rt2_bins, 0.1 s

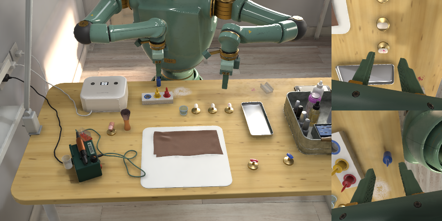R 322 -11 837, 0 0 -100, -96 -29 0, 42. L 419 295 894, -1 0 -100, -100 -4 1, 42. Base. Camera 1595 374 1753, -73 -20 -66, -25 97 -2

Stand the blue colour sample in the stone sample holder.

0 128 128 128 128 128 128 157 128 128 128 128 128 128 158 128 128 128
